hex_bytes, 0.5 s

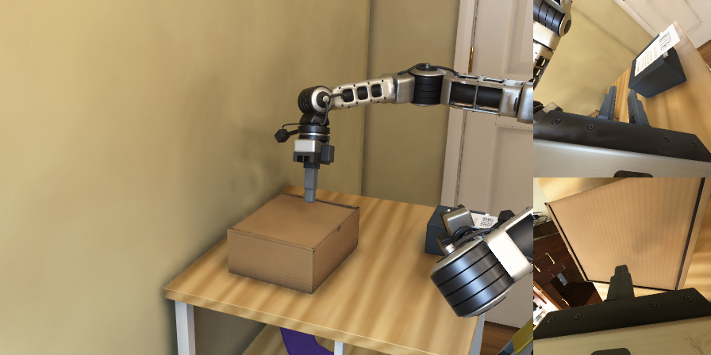R 92 508 1286, -6 94 -34, 40 34 85, 0. L 373 539 1217, -3 12 99, 36 93 -10, 21. Base. Camera 652, 0 34 94, 100 0 0

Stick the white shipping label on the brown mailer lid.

800800800800800800FFF9AC9897F67E9AD1AF3C5C800800800
